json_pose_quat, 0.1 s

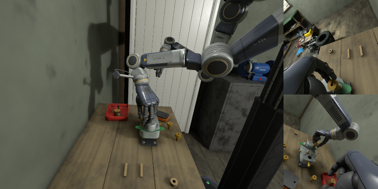R 396 -257 227, 16 27 -95, 48 82 31, 10, tips 15 29 125, 15 65 125, 6 43 74, -10 40 66, -21 39 59. L 490 34 115, 0 0 -100, 45 -89 0, 21, tips 15 -30 125, 24 -65 126, 6 -66 126, -10 -41 66, -22 -39 59. Base. Camera 534 518 430, -6 -92 -39, -100 4 6
{"right": {"position": [0.396, -0.257, 0.227], "rotation": [0.041, 0.257, 0.954, 0.150], "gripper": 0.010, "thumb": [0.015, 0.029, 0.125], "index": [0.015, 0.065, 0.125], "middle": [0.006, 0.043, 0.074], "ring": [-0.010, 0.040, 0.066], "little": [-0.021, 0.039, 0.059]}, "left": {"position": [0.490, 0.034, 0.115], "rotation": [0.001, -0.973, -0.231, -0.001], "gripper": 0.021, "thumb": [0.015, -0.030, 0.125], "index": [0.024, -0.065, 0.126], "middle": [0.006, -0.066, 0.126], "ring": [-0.010, -0.041, 0.066], "little": [-0.022, -0.039, 0.059]}, "base": [0.000, 0.000, 0.000]}

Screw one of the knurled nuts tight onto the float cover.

{"right": {"thumb": [0.015, 0.028, 0.125], "middle": [0.006, 0.044, 0.074], "little": [-0.021, 0.038, 0.059]}, "left": {"position": [0.490, 0.034, 0.116], "rotation": [0.002, -0.974, -0.227, -0.001], "gripper": 0.005, "thumb": [0.016, -0.037, 0.123], "index": [0.023, -0.060, 0.125], "middle": [0.006, -0.062, 0.124], "ring": [-0.010, -0.041, 0.065], "little": [-0.021, -0.040, 0.059]}}
